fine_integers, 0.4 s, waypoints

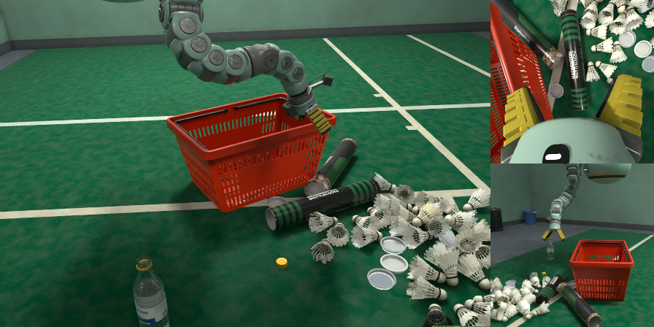R 429 269 322, 17 41 -90, 92 -38 0, 83. Camera 1049 -671 783, -61 64 -46, 74 68 -3
42914,26927,32166,-23575,-15780,-5526,8332

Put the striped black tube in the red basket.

42920,26825,21712,-23588,-15782,-5515,8304
